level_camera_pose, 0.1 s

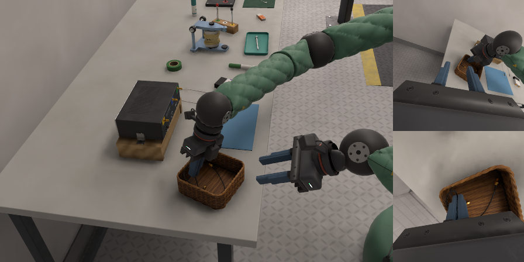R -61 799 781, -30 95 -7, 67 27 69, 1. L 104 634 615, -83 47 29, 23 -19 96, 40. Camera 1710, -4 64 77, 100 7 0
R485700445470595493567527569001 L526659404417547529523481596040

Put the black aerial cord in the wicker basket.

R485701446470595493567527569000 L526659404416547529523481596040
